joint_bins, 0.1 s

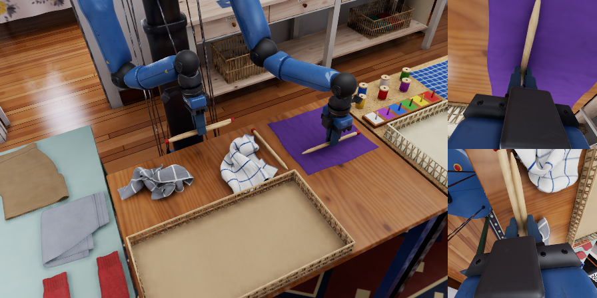R joints -41 -1 120 -10 -108 -59, 371 -1 117, 26 0 -97, 96 11 25, 23. L joints 25 21 78 0 -99 -108, 502 417 36, -1 -1 -100, -99 -11 1, 11. Torso joints 705. Base. Camera 1244 -134 872, -70 16 -70, 30 95 -7

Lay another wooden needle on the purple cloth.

128 128 128 128 128 128 48 128 128 126 128 130 128 21 128 128 128 128
